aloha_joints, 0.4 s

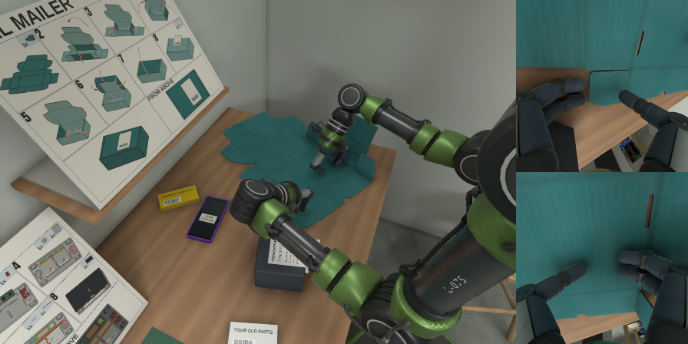R joints -10 18 79 37 -91 99, 567 -73 4, 1 -4 -100, 6 -100 4, 40, tips 0 -28 128, 12 29 131, -12 29 131. L joints 10 0 97 62 -98 91, 471 143 16, 5 -37 -93, 4 -93 37, 42, tips 0 31 130, 12 -29 131, -12 -29 131. Torso joints 578. Camera 62 541 740, 59 -41 -70, -58 -82 -1
[0.183, 0.001, 1.687, 1.088, -1.719, 1.584, 0.34, 0.000, 0.031, 0.130, 0.012, -0.029, 0.131, -0.012, -0.029, 0.131, -0.174, 0.316, 1.378, 0.649, -1.594, 1.735, 0.32, 0.000, -0.028, 0.128, 0.012, 0.029, 0.131, -0.012, 0.029, 0.131, 0.578]

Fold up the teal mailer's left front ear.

[0.158, 0.000, 1.665, 1.086, -1.688, 1.578, 0.33, 0.000, 0.030, 0.130, 0.012, -0.029, 0.131, -0.012, -0.029, 0.130, -0.171, 0.318, 1.351, 0.647, -1.580, 1.721, 0.33, 0.000, -0.031, 0.130, 0.012, 0.029, 0.131, -0.012, 0.029, 0.131, 0.577]
